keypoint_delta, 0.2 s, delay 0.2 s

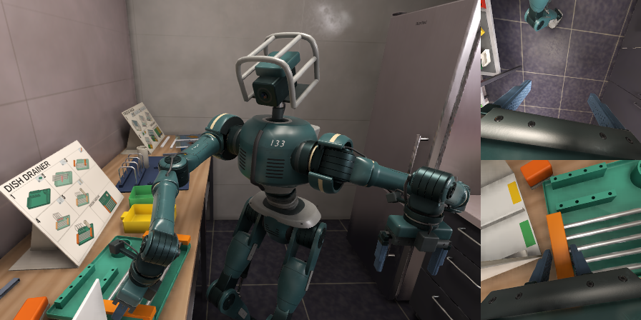R -258 549 462, -49 87 7, 12 0 99, 36. L 389 432 484, 0 100 0, 100 0 -6, 110. Base. Camera 604, 1 35 93, 100 -3 0

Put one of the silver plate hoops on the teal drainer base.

R499494501502501498502501498 L500500500 B500500500
